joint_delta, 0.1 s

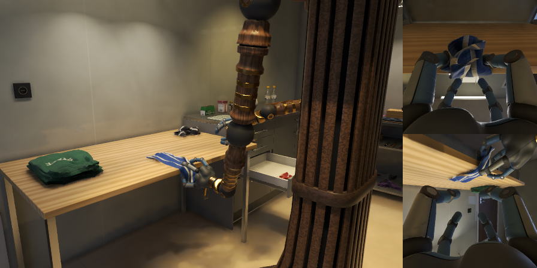R joints -83 -51 39 120 0 -19 -11, 543 -131 965, 69 55 -47, -18 76 62, 70, tips 0 -44 179, 45 0 179, 0 45 179, -45 0 179. L joints -8 8 -41 35 55 68 -74, 634 38 791, 99 0 14, 10 71 -70, 73, tips 0 49 177, 45 1 177, 0 -44 176, -44 0 177. Torso joints 549. Base. Camera -447 1040 1319, 68 -70 -22, -72 -70 0

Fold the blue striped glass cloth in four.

R501500500500500500500501t500500500i500500500m500499500r500500500 L546463510565462447480518t500509501i514499502m500487502r486500502 B500500500
